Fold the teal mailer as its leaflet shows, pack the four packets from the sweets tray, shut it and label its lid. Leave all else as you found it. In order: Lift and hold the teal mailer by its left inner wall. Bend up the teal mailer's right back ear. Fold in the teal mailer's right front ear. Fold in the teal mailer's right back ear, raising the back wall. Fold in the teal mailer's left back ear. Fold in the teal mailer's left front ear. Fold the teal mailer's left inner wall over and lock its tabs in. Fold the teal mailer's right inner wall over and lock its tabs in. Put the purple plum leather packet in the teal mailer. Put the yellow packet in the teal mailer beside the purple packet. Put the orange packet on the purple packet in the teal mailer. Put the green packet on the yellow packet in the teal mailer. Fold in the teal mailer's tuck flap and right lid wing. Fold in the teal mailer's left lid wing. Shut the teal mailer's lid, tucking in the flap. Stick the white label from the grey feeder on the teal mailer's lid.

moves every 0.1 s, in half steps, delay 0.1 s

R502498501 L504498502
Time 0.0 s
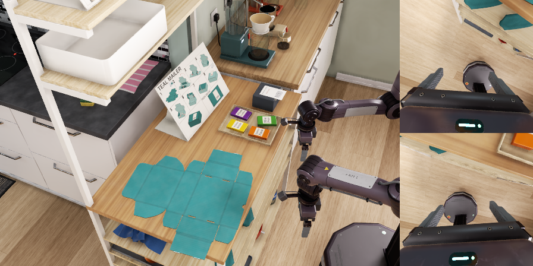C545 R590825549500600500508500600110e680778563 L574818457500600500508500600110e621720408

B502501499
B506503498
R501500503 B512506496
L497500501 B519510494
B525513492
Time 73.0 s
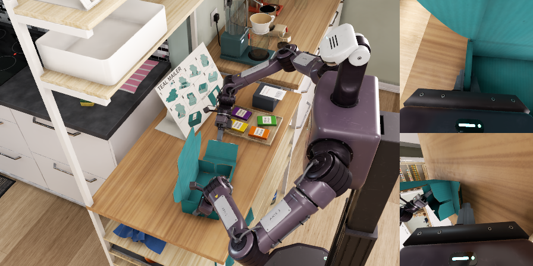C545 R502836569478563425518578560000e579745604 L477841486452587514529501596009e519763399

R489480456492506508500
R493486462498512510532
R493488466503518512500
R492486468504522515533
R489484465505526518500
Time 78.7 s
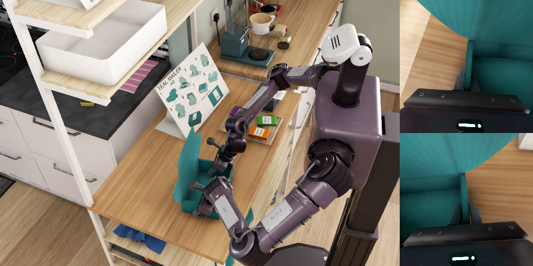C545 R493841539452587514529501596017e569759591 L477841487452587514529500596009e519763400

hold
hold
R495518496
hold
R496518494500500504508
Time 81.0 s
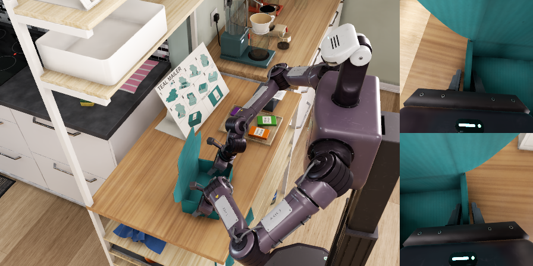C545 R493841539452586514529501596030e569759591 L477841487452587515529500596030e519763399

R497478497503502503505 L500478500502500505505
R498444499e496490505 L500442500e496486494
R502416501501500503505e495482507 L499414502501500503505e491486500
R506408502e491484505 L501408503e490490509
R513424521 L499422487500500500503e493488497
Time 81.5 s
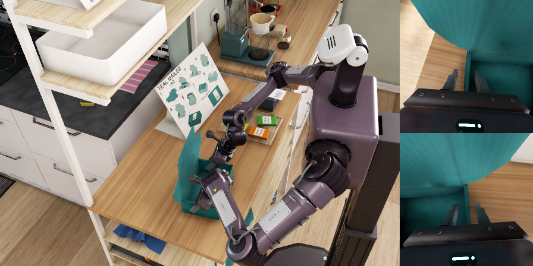C545 R492828539451586515529500596040e569757592 L476829486451586515529500596040e518761398

R524450550 L492442457e500478470
R533476573 L489456436500500500504
R539494585 L488460432
R545504592500500500509 L489460430500500500503
R546508594 L489460430
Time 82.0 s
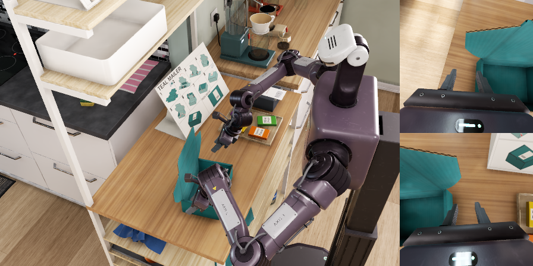C545 R500820556451586515529500596040e581749602 L473814473451586515529500596050e520755389

R545510592498502495520 L491470446
R548512591494508484500 L495486476
R547512592491512476516 L498498495
R550514591488514473500e522468510
R550512591487514470500
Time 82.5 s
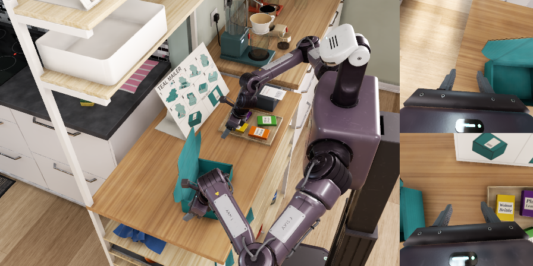C545 R512823582463592513535501594069e600739610 L471809464451586515530500596050e524749380

R552510590487514470500
R553510589487514470500
R553508589489514471500
R539506565493510477500
R520502528496506489500
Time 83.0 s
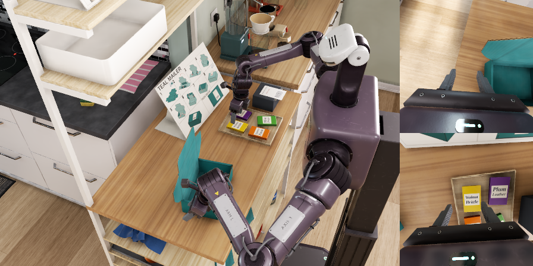C545 R526825607491599504548501588069e603734611 L471809464451586515530500596050e524749380

R505500504499502497500
hold
R502498496
hold
hold
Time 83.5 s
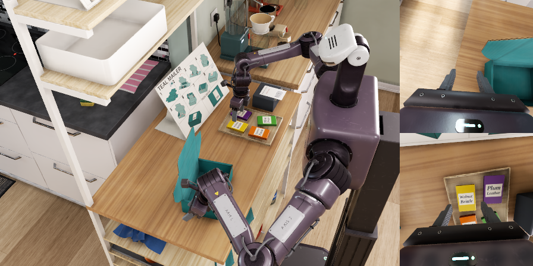C545 R527826609494600503549500587069e602735611 L471809464451586515529500596050e524749380

R502498496 L502498496
R500498496 L502498494
hold
hold
hold
R518512530500502500500
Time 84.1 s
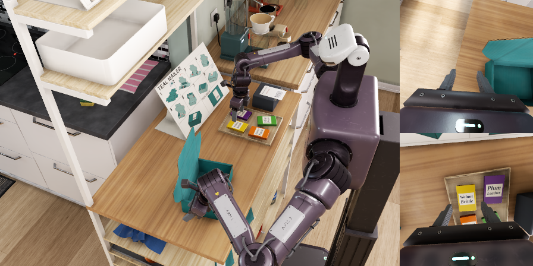C545 R527826608494600503549500587069e602735611 L471809463451586515529500596050e524749380

R533524560500504500500
R540530574500506500500
R536532568
R529540554502502501500
R518548534 L501500498
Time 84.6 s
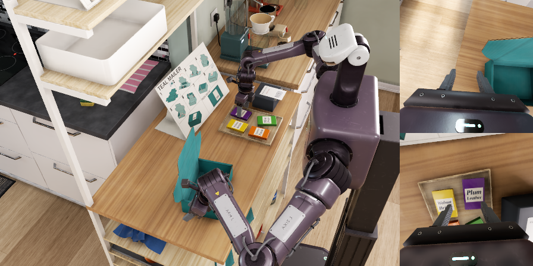C545 R535833624494600503552500586069e606734611 L472809463451586515529500596050e524749380

R509548515
R504538502
R503522497
hold
hold
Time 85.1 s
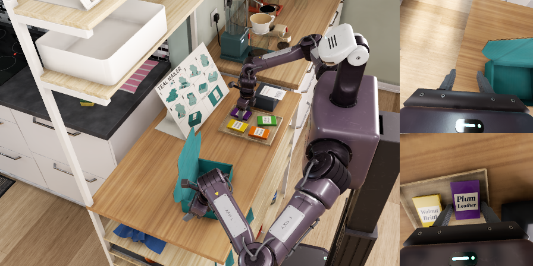C545 R536844628494600504552500586069e604738610 L471809464451586515529500596050e524749380

hold
hold
hold
R499496497
hold
hold
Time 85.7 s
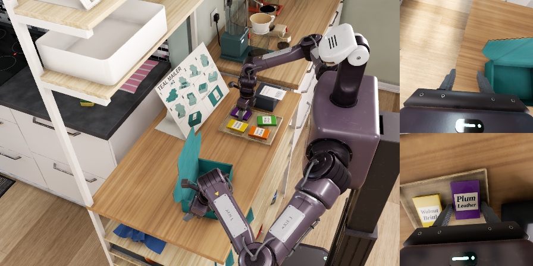C545 R536843628494600504552500585069e604738610 L471809463451586515529500596050e524749380

hold
R501498498500500500497
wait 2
R503498497500500500497
hold
R503498497500500500497
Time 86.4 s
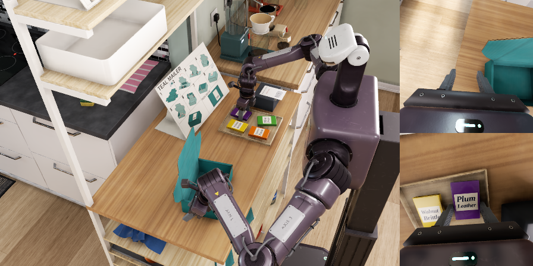C545 R536843628494600504552500585063e604738610 L472809464451586515529500596050e524749380

R501498498
R501498498500500500497
hold
hold
R502498496500500500497
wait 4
R503498499
hold
R503498497
hold
hold
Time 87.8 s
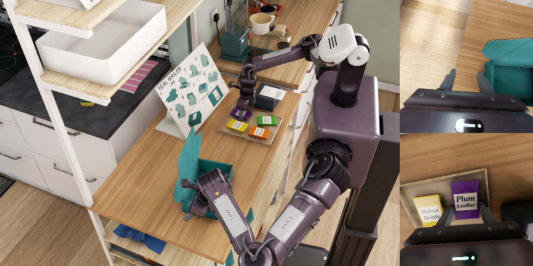C545 R536843628494600504552500585059e604738610 L472809463451586515529500596050e524749380

hold
R501454498 L498488499504510502500
R502410496 L493476501507520503500
R496392483500498500500 L491470500508526506500
R491404466500494500500 L491470500508526506500
R479434438500492500500 L491470500509524504500
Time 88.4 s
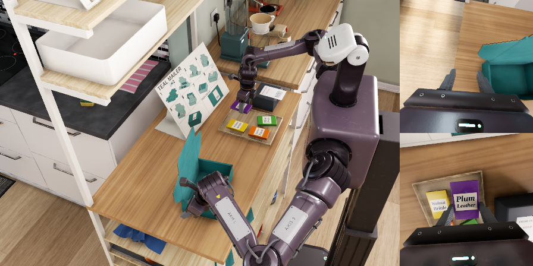C545 R536828627494600503552500586059e608732611 L470805464451584524541497591050e527745375

R469466415500492500500e478498501 L490472502507526503500
R465486404500492500500e463510499 L489474504507526503500
R464494402500492500500e460518498 L490472502509524504500
R468498399500492500500 L494472499509524504500
R468496399500492500500 L493470501507526503500
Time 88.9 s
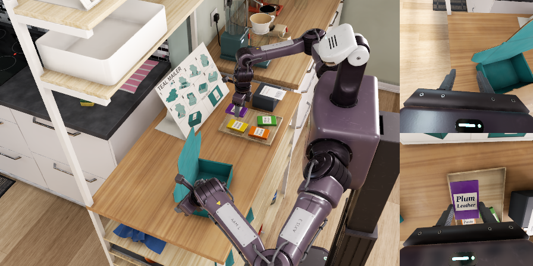C545 R528819605494600503545500589059e603732611 L467797465456580542562493578050e532740369

R468498399500492500500e436508492 L493470501507526503500
R465498400500492500500e426494490 L493472501507524503500
R464496402499492502500e421486485 L493472501509524504500
R467498401497492501500e417482479 L494470504509524504500
R467496401498492499500e412480472 L495470502507524505500
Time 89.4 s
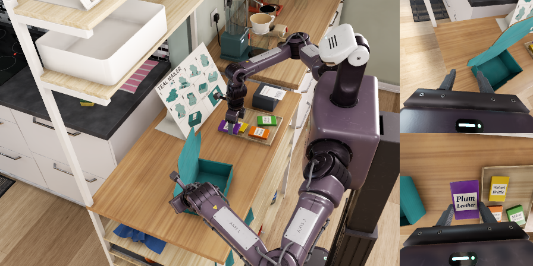C545 R518819577493600503538500593059e586733609 L464790466466575557579490560050e534736367

R467496401500492500500e405472463 L495470502507524505500
R469498401500492500500e408476456 L495472502507526503500
R468498403500492500500e417492451 L495470502507526503500
R467498401499494502500e422506444 L495470502509524504500
R467496401e424498439 L497472503509524504500
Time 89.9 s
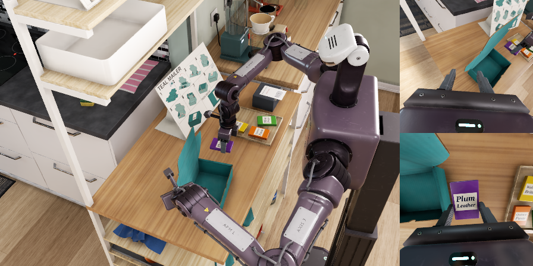C545 R509818550494600502531500595059e562728598 L462782467478569569592490539050e532735368

R469496401e423488427 L497470503507524503500
R468496403e431496424 L497470503507524503500
R468498403e438504421 L497470503507526505500
R468498403 L497472503507526505500
R467500405 L496470505507524503500
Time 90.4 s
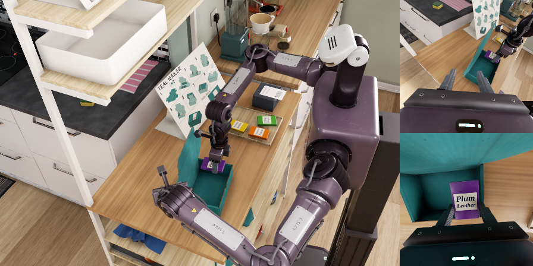C545 R499818522493600502530500595059e543727579 L460774467493563577598491516050e528736371

R470510408 L497472503507524503500
R477540427 L497470503507526503500
R485570450 L498470504507526503500e461476535
R493584475 L498470504507524505500e465464531
R502584496 L497470503507524505500e463460536
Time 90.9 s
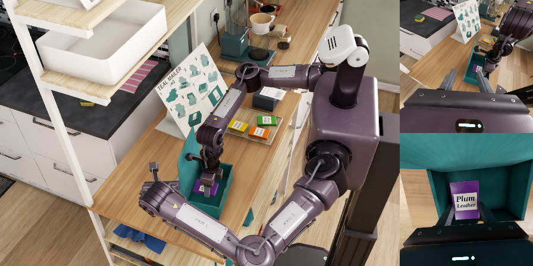C545 R491827500493600502530500595059e534734557 L458767467511557581599494491050e519733379

R505568504 L498472504507526503500e460456546
R503546503 L499472502507524503500e461454549
R501522503 L500480500
hold
hold
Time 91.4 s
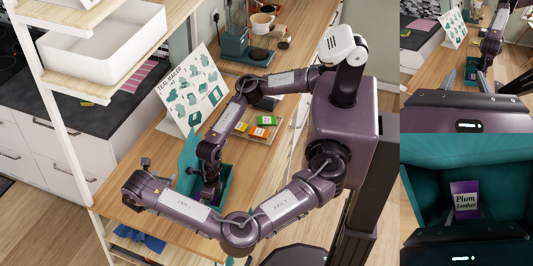C545 R490843499493600502530500595059e534742553 L456760467525553581596499471050e512723387

hold
hold
hold
R502498505 L504498506
R501498507 L508498508
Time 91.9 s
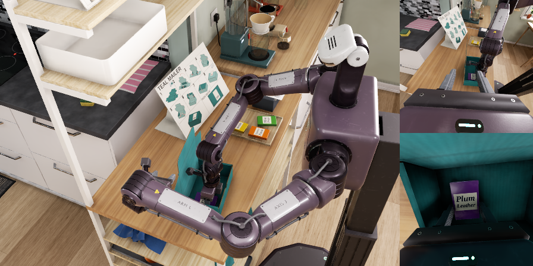C545 R491843499493600502530500595059e535742553 L456760467525553581596498471050e512723387

R502498505
L507498503
hold
R504498502
R504498502500500500510
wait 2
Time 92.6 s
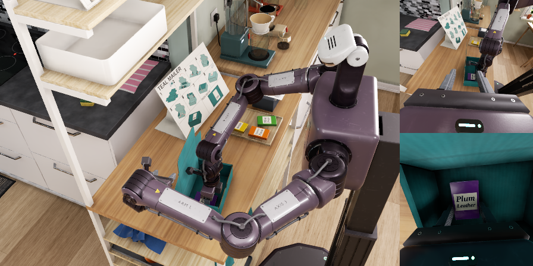C545 R491843500493600502530500595059e535742553 L457760468525553581596498471050e512723387

hold
hold
R504464502
R503420503
R508400517
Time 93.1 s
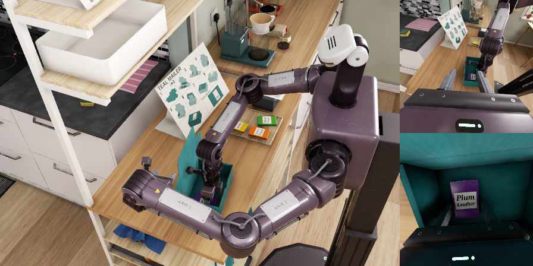C545 R491840500493600502530500595069e534741554 L457760468525553581596498471050e512723387

R515402535
R523432562
R532470588
R538496604e543488586
R538504608
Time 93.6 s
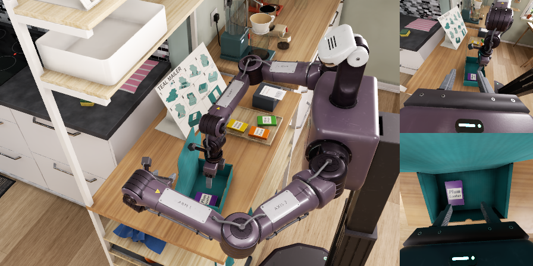C545 R495820512492600502530500596069e539731571 L457760468525553581596498471050e512723387

R539506606
R540506604
R540506604501502498500
R538506604501506498500e566490559
R538506604500508500500e565488550
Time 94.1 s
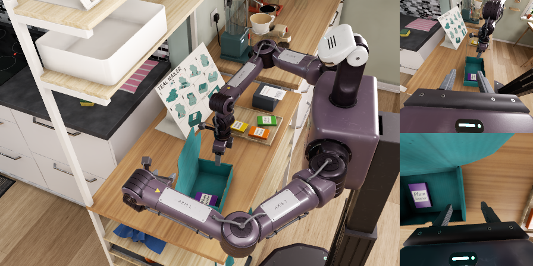C545 R505821542493600502530500595069e556730593 L457760468525553581596498471050e512723387

R537504606500510500500e572490549
R537504606500510500500e573492543
R537506606500510500500
R538506604500508500500
R538504604502508501500
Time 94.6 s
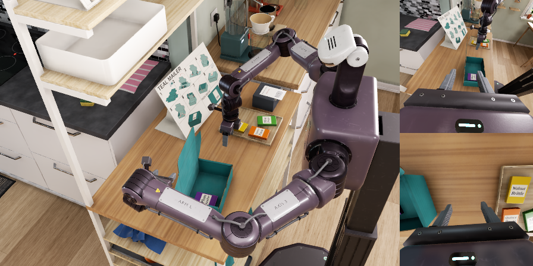C545 R514823571494600502538500592069e577727606 L457760468525553581596498471050e512723387

R536506603502510501500
R536506603500510500500e552494512
R536504603500508500500e544490508
R534504602500508500500
R527504573500508500500
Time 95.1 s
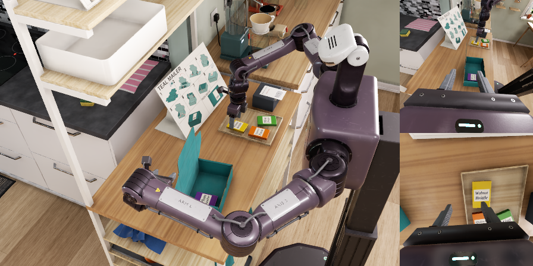C545 R524825599493600503546500589069e595725611 L457760468525553581596498471050e512723387

R512500527
R502498501
hold
hold
hold
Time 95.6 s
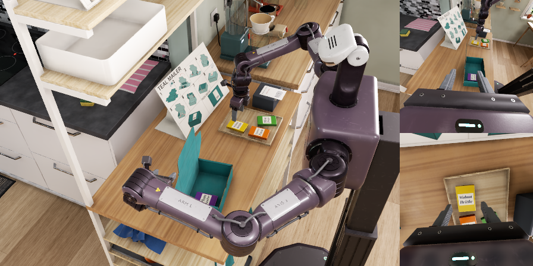C545 R527826609494600503549501587069e599725612 L457760468525553581596498471050e512723387

R503498497
R502498494
hold
hold
hold
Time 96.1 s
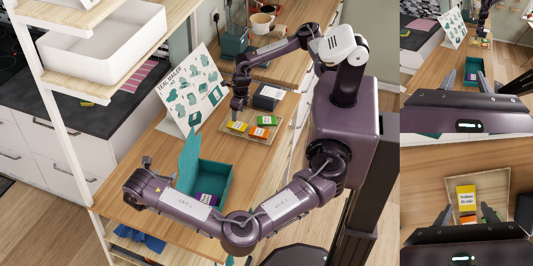C545 R527826608494600503549500587069e599725612 L457760468525553581596498471050e512723387

R502544496500498500500
R502586494
R504584495
R503558499
R504528500
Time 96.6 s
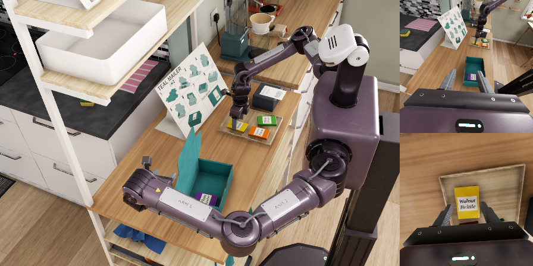C545 R527839608494600503548500588069e594730611 L457760468525553581596498471050e512723387

R503506497
R503498499
hold
R501498498500500500497
R501498498
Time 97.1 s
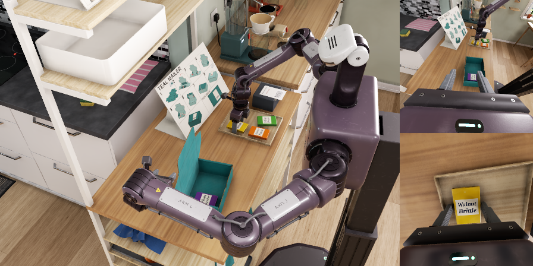C545 R527843608494600503548500588069e593731610 L457760468525553581596498471050e512723387

hold
hold
R503498499502500501497
hold
R503500499500500500497
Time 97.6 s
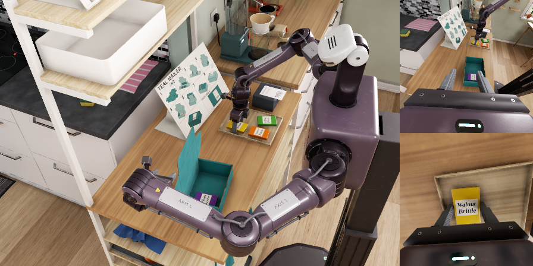C545 R527843608494600503548500588063e593731610 L457760468525553581596498471050e512723387

hold
R503498499500500500497
hold
hold
R501498498500500500497
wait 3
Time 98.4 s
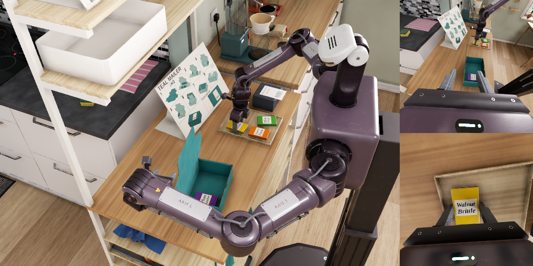C545 R527843608494600503548500588059e593731610 L457760468525553581596498471050e512723387

R503452499
R502406496500498500500e519468506
R496392483500496500500e517464505
R489404465500492500500e499474502
R475436437500490500500
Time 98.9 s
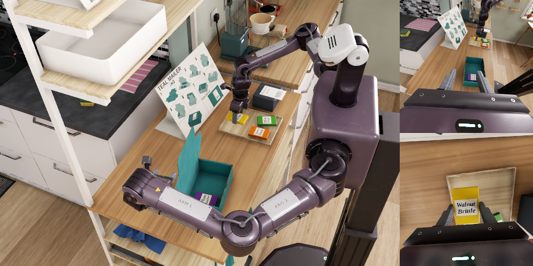C545 R526825605493600503546500589059e598726612 L457760468525553581596498471050e512723387

R464468412500490500500
R461488400501492498500
R461494398501492498500
R462496396500490500500
R464496397499490502500e419502471
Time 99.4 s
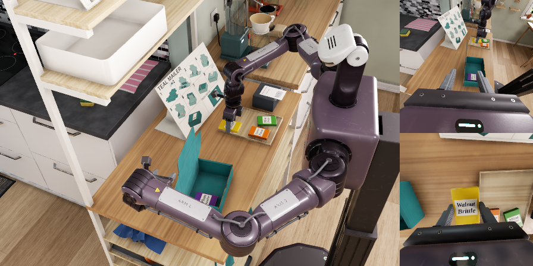C545 R516819581494600503538499592059e585725609 L457760468525553581596498471050e512723387

R463496399497492501500e419500467
R463496399500492500500
R463498399500492500500
R461498400499492502500
R462498401
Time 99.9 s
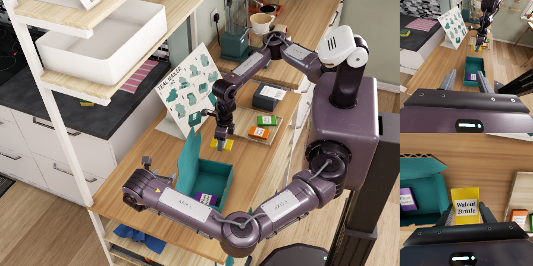C545 R505818553493600502531500595059e564726600 L457760468525553581596498471050e512724387

R464496402e424506430
R462500401e427506422
R465510406e435514419
R474542425e450526428
R481570448
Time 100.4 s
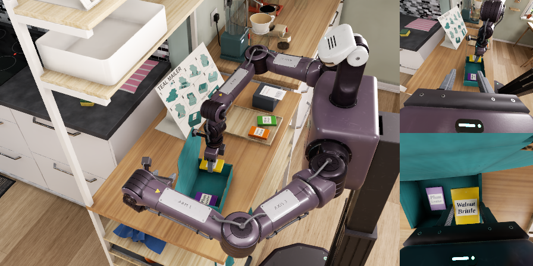C545 R494820526493600502529500596059e544729581 L457760468525553581596498471050e512723387

R493584477
R502582496 L505498504499502502500
R505566504
R503546503 L506498502500500500500
R503522503500500500500
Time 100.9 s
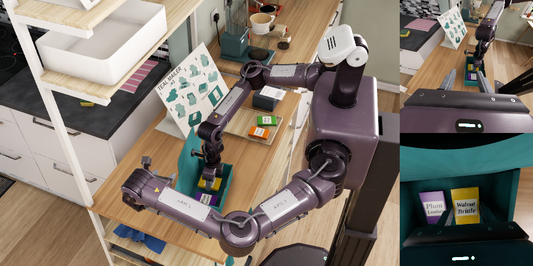C545 R493841521493600502529500596059e541740571 L457760468526553581596499470050e511723387

R504506502
hold
hold
hold
hold
R503496503
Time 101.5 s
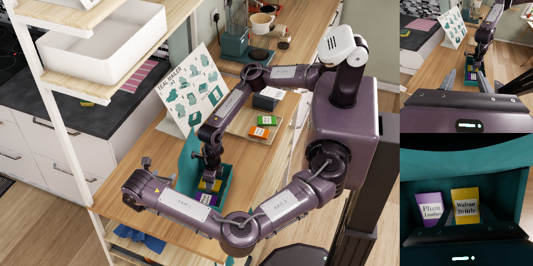C545 R493843521493600502529500596059e541742570 L457760468526553581596499471050e512723387

R502496505 L506498502
hold
hold
R504500502500500500510
hold
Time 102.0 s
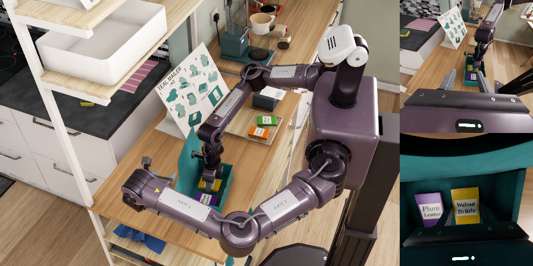C545 R492843521493600502529500596059e541741571 L457760468526553581596499471050e512723387

R504498502
hold
hold
hold
R504496502
R504464502e498478506
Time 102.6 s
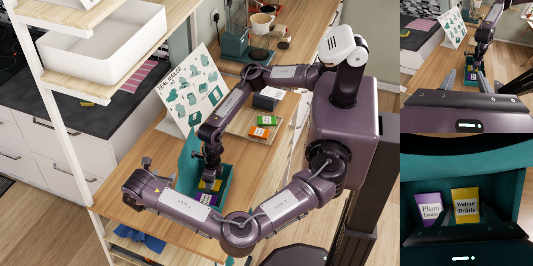C545 R493843521493600502529500596069e541741571 L457760468526553581596499471050e512723387

R504420502e496458514
R509400510e505450528
R521406522e513454536
R539436545e530468552
R557470569e547482566
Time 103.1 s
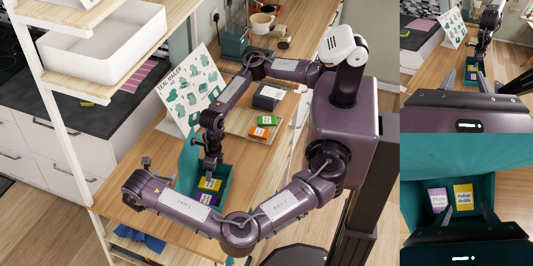C545 R494824523493600502529500596069e542731577 L457760468526553581596499471050e512723387

R564492583e560490572
R568504584e568498569
R567508582e571500562
R568508580500502500500e577496558
R568506580500504500500e582496551
